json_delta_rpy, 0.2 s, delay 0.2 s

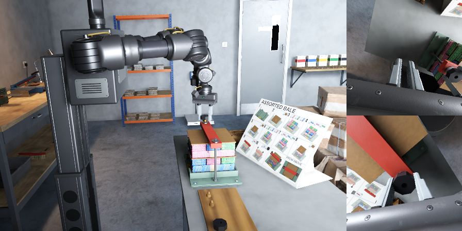R 496 102 205, 0 0 -100, -90 44 0, 40. L 492 265 261, 1 0 -100, 19 -98 1, 13. Base. Camera 308 -1192 583, 3 96 -27, 100 -4 -3

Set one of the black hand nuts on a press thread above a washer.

{"right": {"grip": 0.49}, "left": {"position": {"x": -0.3, "y": 0.2, "z": -0.1}, "rotation": {"roll": 0.2, "pitch": 0.4, "yaw": 0.0}, "grip": 0.48}}
